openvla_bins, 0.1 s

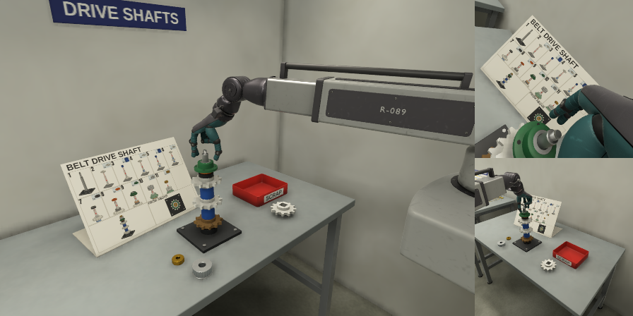R -99 -11 876, 2 94 33, -87 -15 47, 64, tips 15 8 122, 23 87 123, 7 87 123, -9 31 79, -18 32 71. Base. Camera 560, -1 -94 -33

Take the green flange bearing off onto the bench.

128 133 130 128 128 128 176 128 128 128 128 128 128 128 128 128 128 128 128 128 128 128 128 128 128
